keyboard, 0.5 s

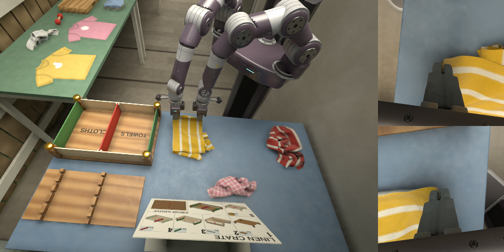R -26 788 582, 0 100 -3, -1 3 100, 3. L 109 787 579, 0 100 -3, 0 -3 -100, 3. Base. Camera 1644, 5 83 55, 100 -6 0

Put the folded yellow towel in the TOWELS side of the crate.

R> r49 s8 i2 x3 L> r49 s7 i2 x3
